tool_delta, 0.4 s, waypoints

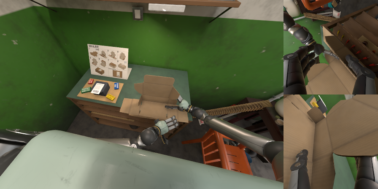R 228 654 417, -78 15 61, 21 -86 47, 126, tips 0 -74 146, 23 74 147, 0 74 147, -23 74 147. L 184 640 227, 66 53 53, -66 75 8, 84, tips 0 51 145, 23 -51 146, 0 -51 147, -23 -51 147. Base. Head 11 54. Camera 1533, 0 81 58, 100 0 0

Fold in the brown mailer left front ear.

R496490498503498499500t500477486i500499500m500500500r500500500 L471568463512509481501t500500499i500501500m500500500r500500500 B500500500
